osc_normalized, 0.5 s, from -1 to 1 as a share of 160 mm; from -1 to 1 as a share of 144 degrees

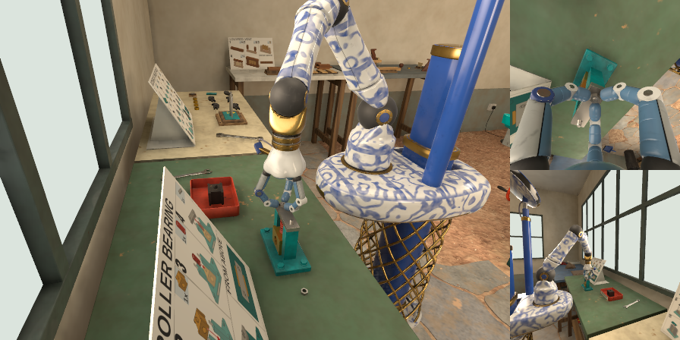R 418 232 105, -1 2 -100, -100 9 1, 17, tips 0 -16 133, 15 9 132, -14 9 133. Base. Camera 624 802 508, -21 -86 -46, -97 22 2

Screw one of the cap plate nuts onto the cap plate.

[-0.001, -0.001, 0.001, -0.003, 0.001, -0.093, 1.00, 0.000, 0.008, -0.003, -0.010, -0.012, -0.004, 0.015, -0.015, -0.006, 0.000, 0.000, 0.000]
